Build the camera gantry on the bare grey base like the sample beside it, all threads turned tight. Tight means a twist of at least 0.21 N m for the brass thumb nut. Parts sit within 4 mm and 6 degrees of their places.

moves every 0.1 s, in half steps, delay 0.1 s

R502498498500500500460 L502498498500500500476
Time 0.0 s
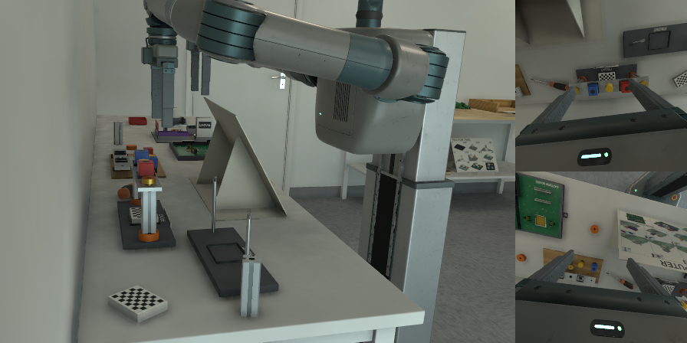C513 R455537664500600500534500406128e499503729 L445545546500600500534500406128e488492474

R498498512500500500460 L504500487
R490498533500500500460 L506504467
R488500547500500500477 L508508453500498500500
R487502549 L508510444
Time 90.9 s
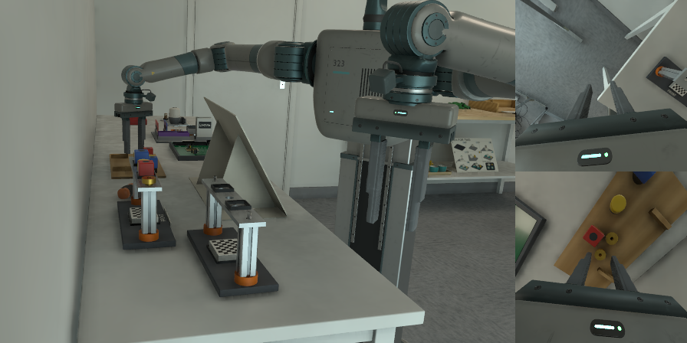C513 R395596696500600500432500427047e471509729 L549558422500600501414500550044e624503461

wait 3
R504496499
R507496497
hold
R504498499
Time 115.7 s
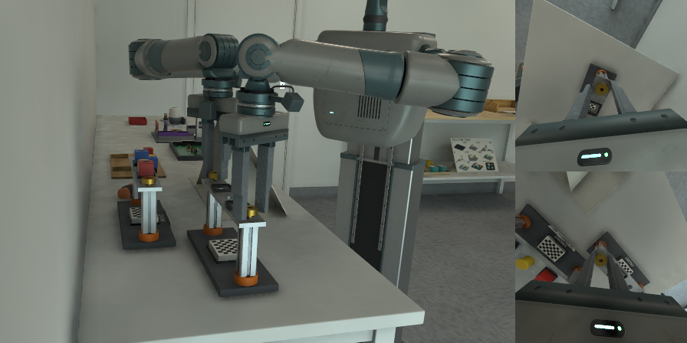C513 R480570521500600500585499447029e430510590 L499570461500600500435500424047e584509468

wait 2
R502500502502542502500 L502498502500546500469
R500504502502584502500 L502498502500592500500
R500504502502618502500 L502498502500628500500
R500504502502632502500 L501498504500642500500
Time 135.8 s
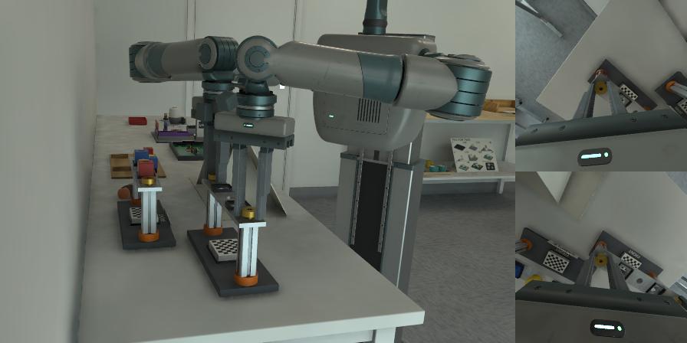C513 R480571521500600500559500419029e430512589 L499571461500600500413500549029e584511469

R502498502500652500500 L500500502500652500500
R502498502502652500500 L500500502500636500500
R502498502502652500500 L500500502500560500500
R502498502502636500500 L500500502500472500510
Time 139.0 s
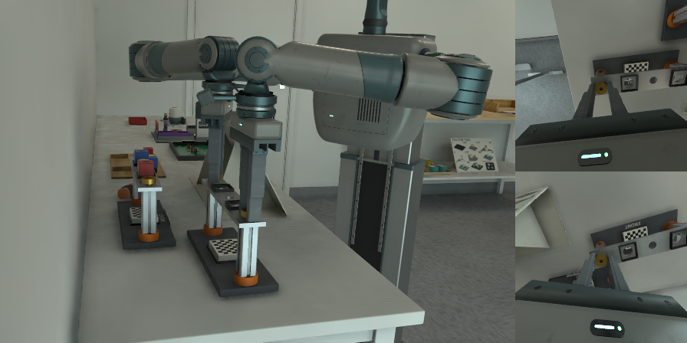C513 R480571520500600500480500402029e430512589 L499571461500600500475500597029e584510469

R502498502500606500500 L500498502500448500500
hold
L500498502500478500500
R501498504500510500500
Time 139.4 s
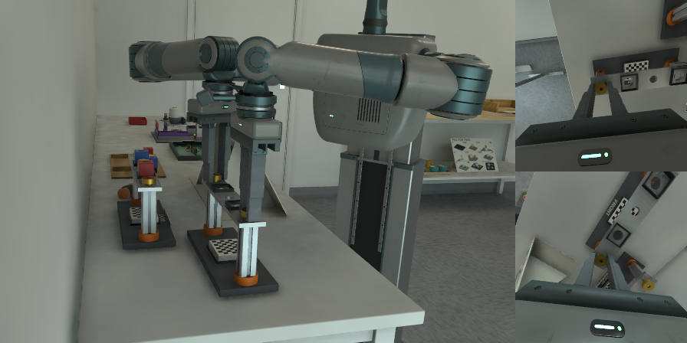C513 R480571520500600500426500433029e430512589 L499571461500600500466500594029e584510469

hold
hold
hold
R502498502
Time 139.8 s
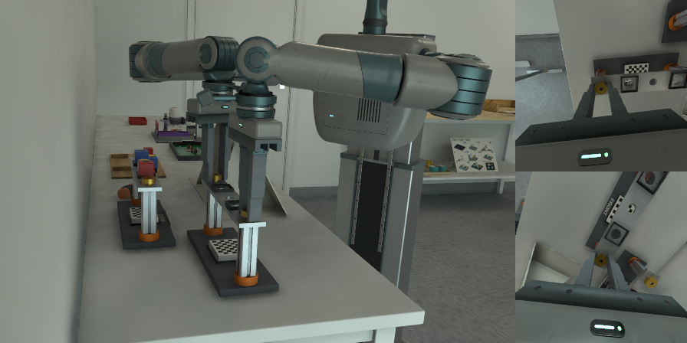C513 R480571520500600500423500436029e430512589 L499571461500600500463500593029e584510469

hold
hold
hold
R502498502500500500500
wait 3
R502498502500500500510 L500498502500506500500
R502498502500502500508 L500498502500544502500
R502498502502496500500 L500498502500572502500
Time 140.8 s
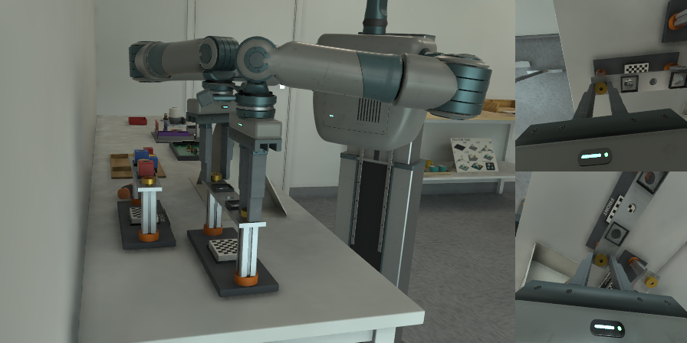C513 R480571520500600500423500437039e430512589 L499571461501600500465500594029e583510469

R500498502502464500500 L500498502500530502500
R502498502500422500500 L500498502500460502510
R502498502500392500500 L500498502500398502508
R502498502500376500500 L500498502502366500500
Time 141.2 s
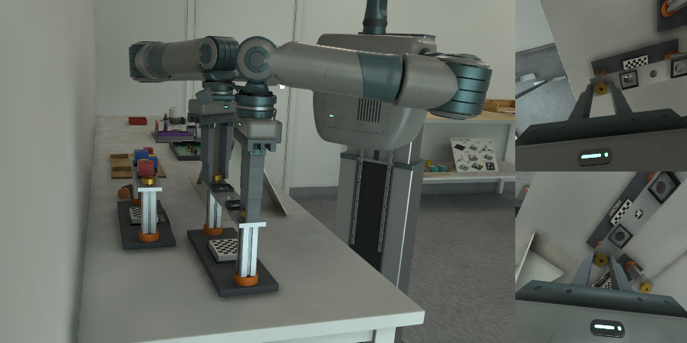C513 R480571521500600500439500421037e431512589 L499571461500600500472500596039e584510469

R502498502500370500500 L502496502502354500500
R502498502500366498500 L502496502500350500500
R502498502500366498500 L502498502500350500500
R502498502500366500500e500502500 L502498502500348500500
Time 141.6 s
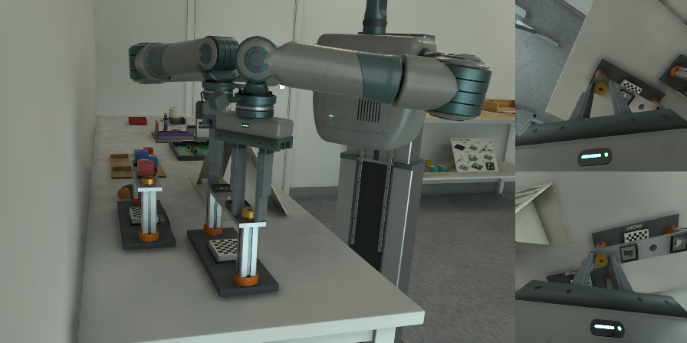C513 R480571521500600500505500400037e431513589 L499571461500600500413500549037e584511469

R502498500500366500500 L502498500500348500500
R502498500500366500500 L502498500500348500500
R502498500500366500500 L504498501500348500500
R502498500500366500500 L504498501500348500500
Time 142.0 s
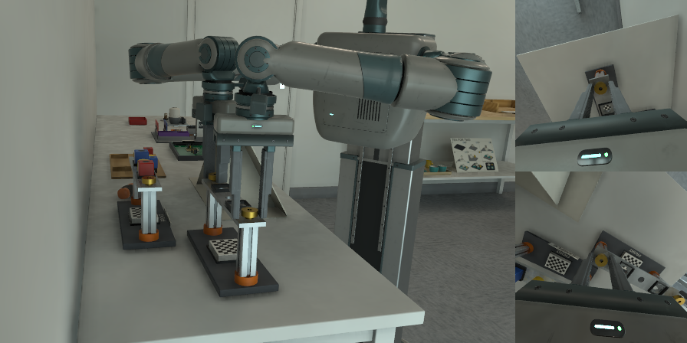C513 R480571521500600501570500429037e431513589 L499571461500600500405500469037e584511469

R502498502500366500500 L502498502500348500500
R502498502500366500500 L502498502500364500479
R502498502500366500500 L502498502500440500500
R502498500500380500479 L502498502500528500500
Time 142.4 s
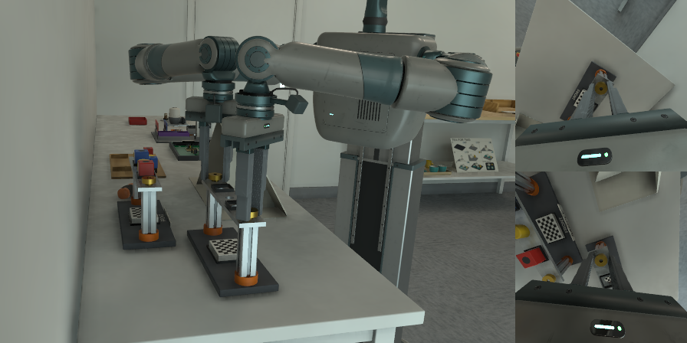C513 R480571521500600501600500494037e431513589 L499571461500600500454500411029e584511469

R502498500500452500500e500498498 L502498502500598500500
R502498500500536500500 L502498502500632500500
R502498500500602500500 L502498502500646500500
R502498500500634500500 L502498502500650500500
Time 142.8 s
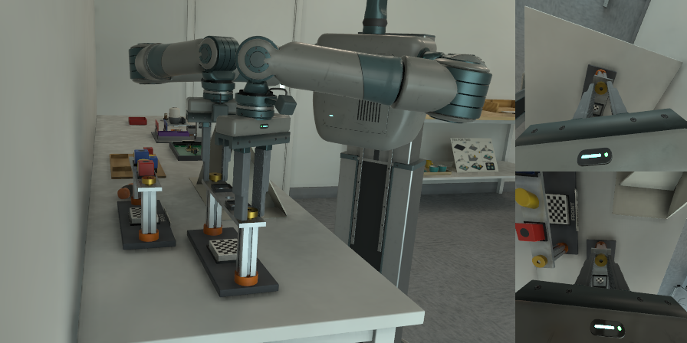C513 R480571521500600501599500514029e431513589 L499571461500600500419500441028e584511469

R502498500500646500500 L502498502500652500500
R502498500500650500500 L502498502500652500500
R502498500500652502500e500494498 L500498502500652500500
R502498500500652502500 L500498502500652500500
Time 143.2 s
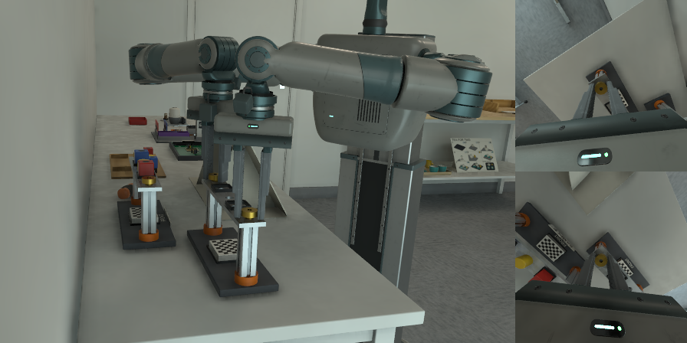C513 R480571521500600501580500441029e431513589 L499571461500600500402500519028e584511469

R500498502500652502500 L500498502500652500500
R500498502500652502500 L500498502500652500500
R500498502500652500500 L500498502500652502500
R500498502502652500500 L500498502500636502500
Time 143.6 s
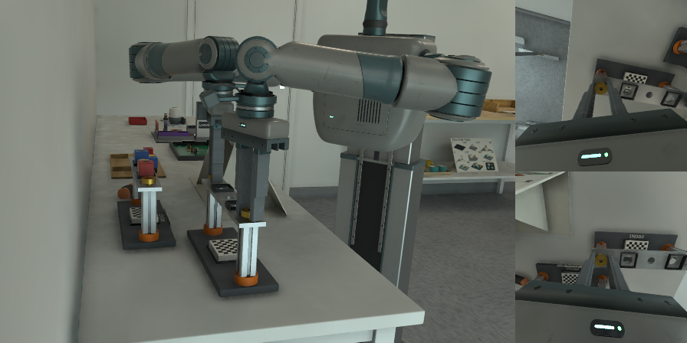C513 R480571520500600500511500401029e430512589 L499571461500600500447500585028e583511469

R500498502502652500500 L500498502500560502500
R502498502502636500500 L500498502500472502510
R502498502502560500500 L500498502500402500508
R501498504500472500510e503500496 L500498502500368500500
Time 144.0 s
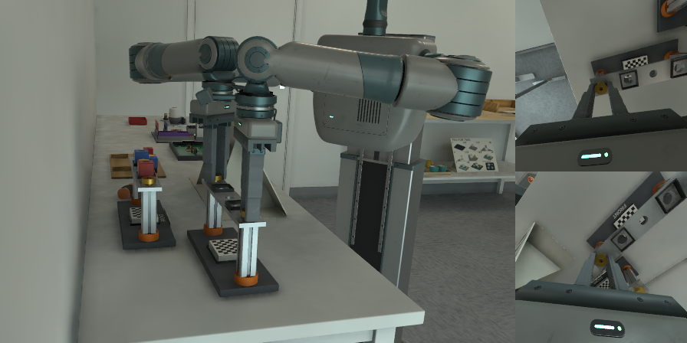C513 R480571520500600500438500421029e430513589 L499571461500600500472500596039e584511469

R501498504500402500508 L502498502500354500500
R501498504500368500500 L504496501500350500500
R502498502500354500500 L504498501500348500500
R502498500500350500500 L502498500500348500500
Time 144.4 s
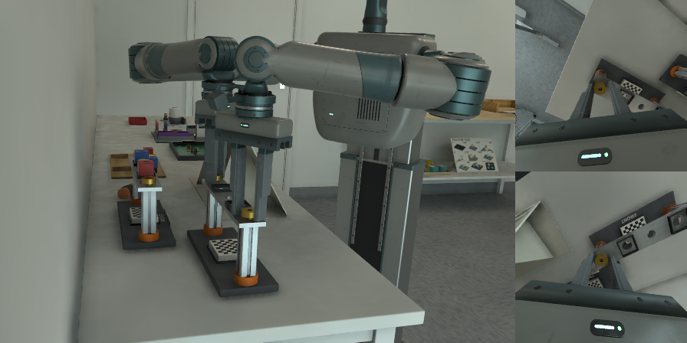C513 R480571521500600500480500402037e430512589 L499571461500600500413500549036e583510469

R502498500500348500500 L502498500500348500500
R502498500500348500500 L502498502500348500500
R502498502500348500500 L502498502500348500500
R502498502500348500500 L504498503500348500500
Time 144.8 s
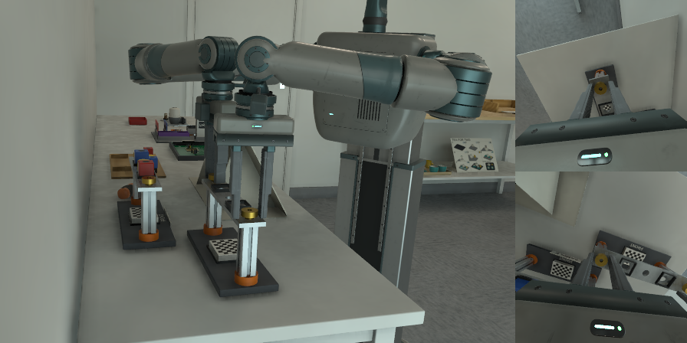C513 R480571521500600500558500418037e430513589 L499571461500600500405500469036e584511469

R502498502500348500500 L504498503500348500500
R502498502500348500500e500494498 L502498502500364500479
R502498500500350500500 L502498502500440500500
R502498500500364500479 L502498502500528500500
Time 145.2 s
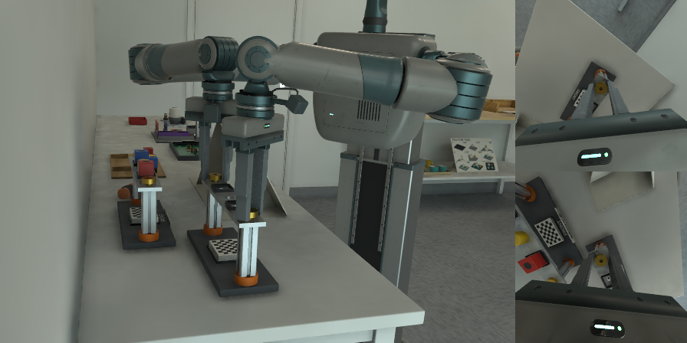C513 R480571521500600500599500487037e430513589 L499571461500600500454500411028e584512469

R502496500500440500500 L502498502500598500500
R502498502500528500500 L502498502500632500500
R502498502500598500500 L502498502500646500500
R502498502500632500500 L502498502500650500500
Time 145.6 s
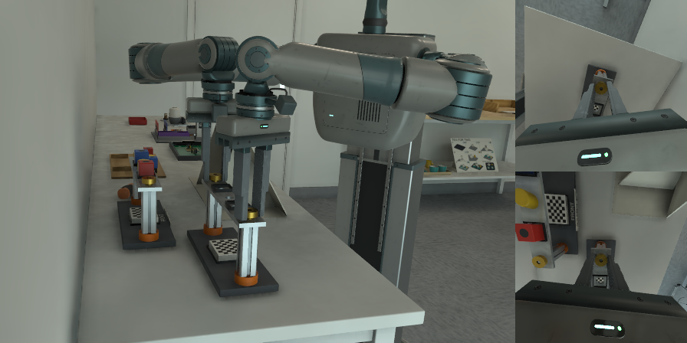C513 R480571521500600500599500514029e430513589 L499571461500600500419500441028e584512469

R502498502500646502500 L502498500500652500500
R502498502500650502500 L502498500500652500500
R502498502502652502500e503496496 L502498500500652500500e494500501
R502498502502652500500 L500498500500652500500
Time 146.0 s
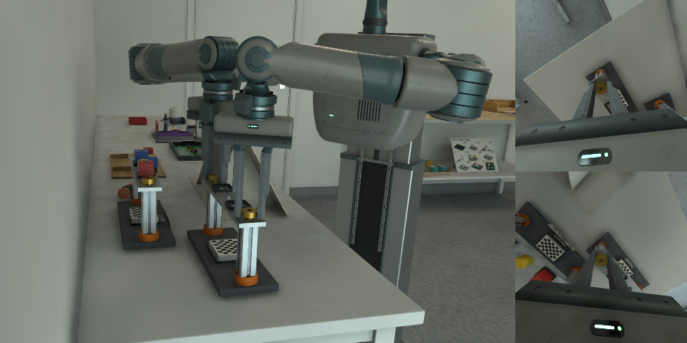C513 R480571521500600500580500441029e430513589 L499571461500600500402500519028e584511469

R502498502502652500500 L500498500500652500500
R502498502502652500500 L500498502500652502500
R502498502502652500500 L500498502500652502500
R502498502502652500500 L500498502500636502500
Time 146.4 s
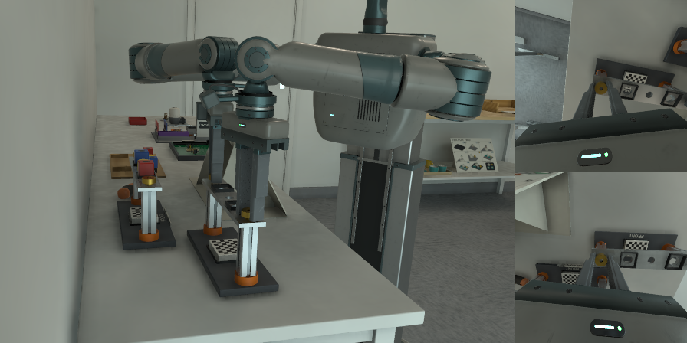C513 R480571520500600500511500401029e430513589 L499571461500600500447500585028e583511469

R502498502502652500500e500496498 L500498502500560502500
R502496502502636500500 L500498502500472502510
R502496502500560500500 L500498502500402502509
R502496502500472500510 L502498502500368500500
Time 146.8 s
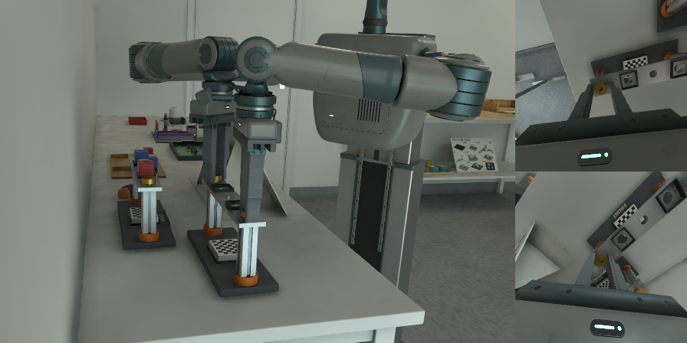C513 R480571520500600500438500421029e430512589 L499571461500600500472500596038e583511469

R502496502500402500509 L502496502500354500500
R502498502500368500500 L502496502500350500500
R502500502500354500500 L502498500500348500500
R502500502500350500500 L502500500500348500500
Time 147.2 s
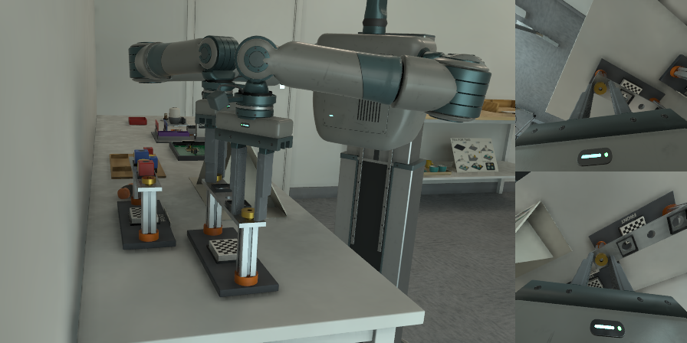C513 R480571521500600500480500402038e430512589 L498571461500600500413500549037e583511469

R502498502500348500500 L502500500500348500500
R502498502500348500500 L504498503500348500500
R502498500500348500500e503496494 L504498503500350500500e494498501
R502498500500348500500 L502498502500350500500
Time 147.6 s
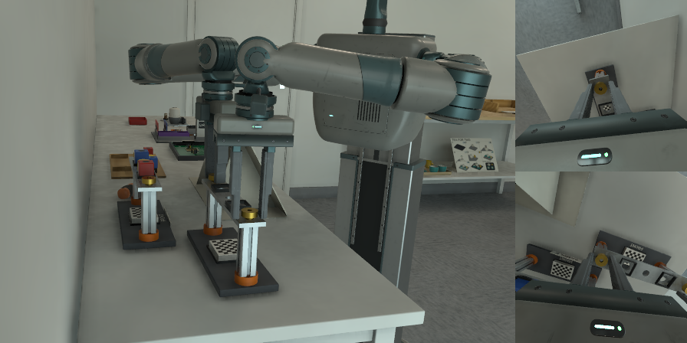C513 R480571521500600500558500418038e430513589 L499571461500600500405500469037e584512469

R502496500500348500500 L502498502500348500500
R502498502500356500500 L502498500500356500500
R502498502500394500500 L502496500500394500500
L502498502500438500500
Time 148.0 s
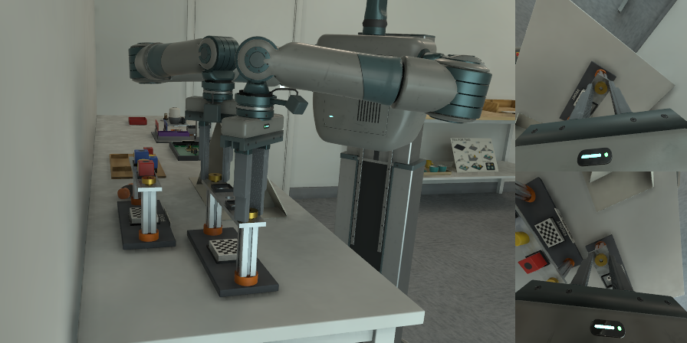C513 R480571521500600500599500485038e430513589 L499571461500600500456500410037e584511469

L502498502
hold
hold
hold
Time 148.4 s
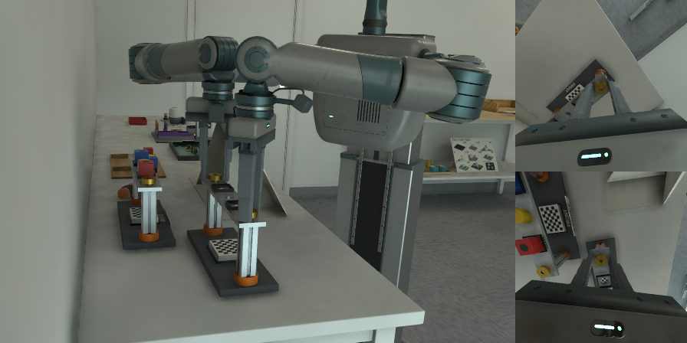C513 R480571521500600500600500503038e430513589 L499571461500600500473500404037e584512469

R502498500500546500479 L504498501500546500479
R502498500500592500500 L504498501502592500500
R502498500500628500500 L504498501502628500500
R502498500500642502500 L504498501500644500500
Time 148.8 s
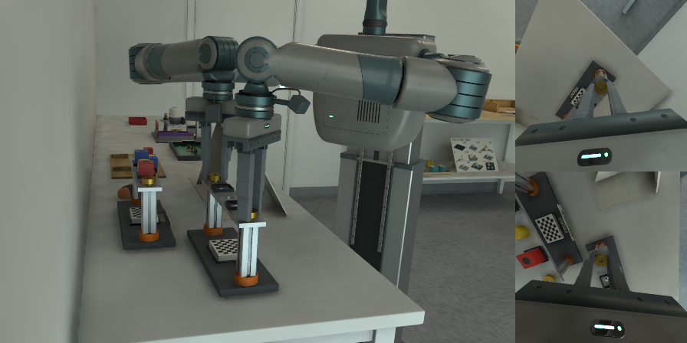C513 R480571521500600500599500484029e430513589 L499571461500600500455500410027e584512469

R502498500500648502500e503496494 L504498501500650500500
R502498500500650502500 L504498501500652500500
R502498500500652500500 L504498501500652500500
R502498500500652500500 L502498500500652500500
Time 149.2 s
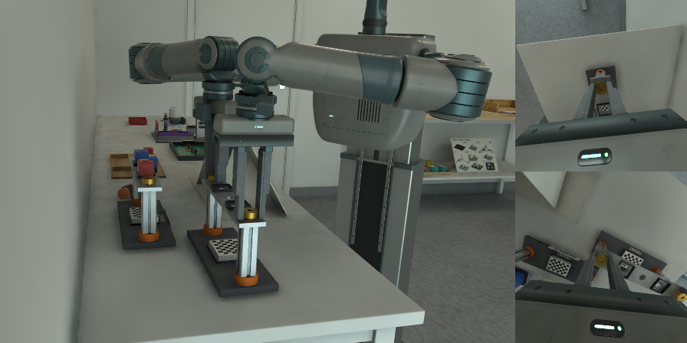C513 R480571521500600500550500414029e431513589 L499571461500600500402500479027e584511469

R502498500500652500500 L502498500500652500500
R502498500500652500500 L502498500500652500500
R502498502500652500500e503496494 L502496500500652500500
R502498502500644500500 L502496500500648502500
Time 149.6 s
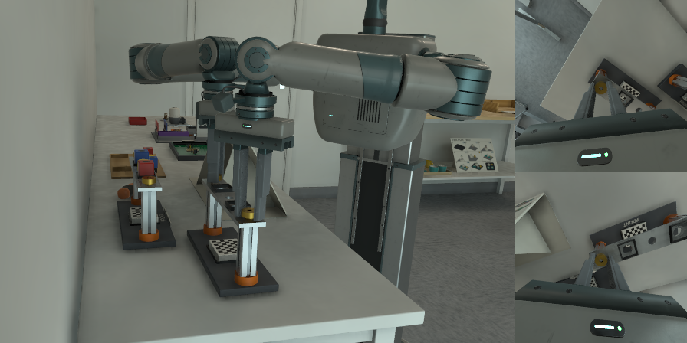C513 R480571520500600500471500404030e431513589 L499571461500600500417500556027e584511469

R502498502500462500500 L502498502500464500500
hold
hold
hold
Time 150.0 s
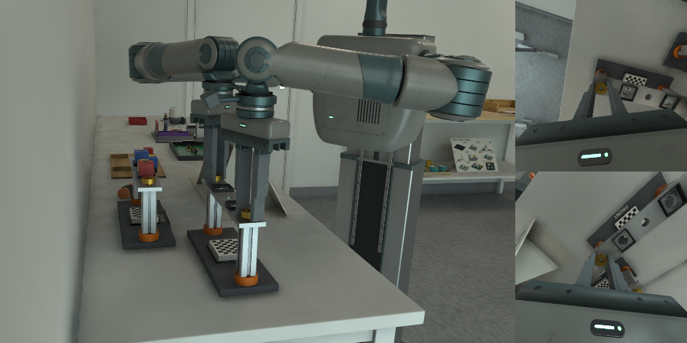C513 R480571520500600500456500410027e430512589 L499571461500600500428500570027e584511469

hold
hold
hold
R502498500500504500500
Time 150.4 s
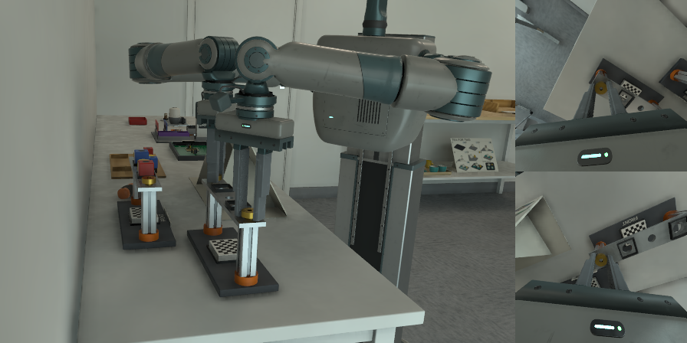C513 R480571520500600500477500403027e430513589 L499571461500600500415500553027e584511469

R502498500500518500500
R502498500500532500500
R502498500500540500500
R502498500500544500500
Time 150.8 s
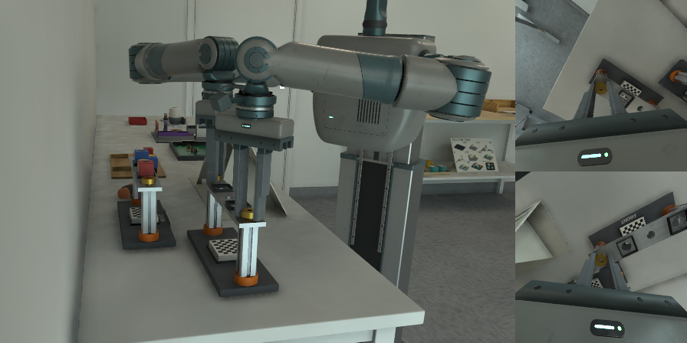C513 R480571520500600500468500405027e430513589 L499571461500600500415500552027e583511469

R502498500500546500500
R502498502500546500500
R502498502500546500500
R502498502500542500500
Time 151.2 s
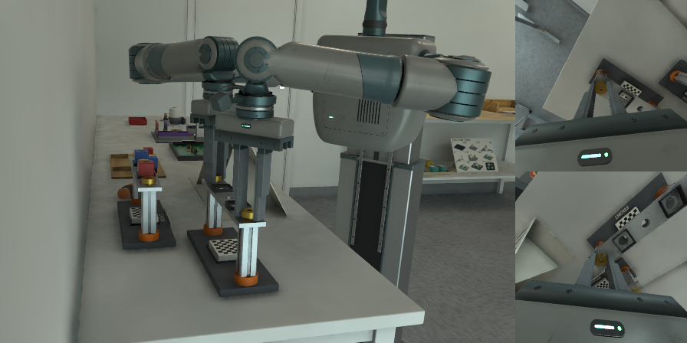C513 R480571520500600500447500415027e431513589 L499571461500600500415500552027e583511469

R502498502500534500500
R502498502500498500500 L502498502500500500500
hold
hold
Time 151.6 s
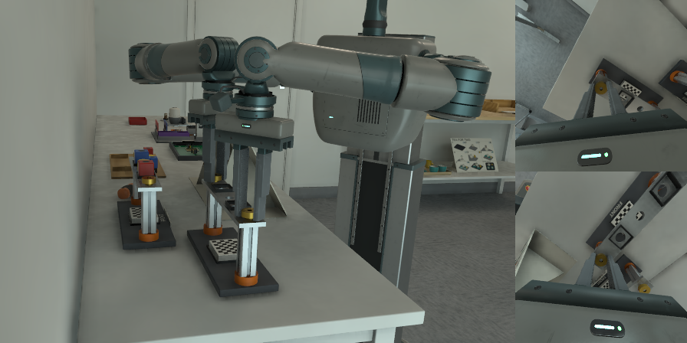C513 R480571520500600500437500423027e430513589 L499571461500600500415500552027e583511469

R502498502500492500500
hold
hold
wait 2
L502498502500508500500
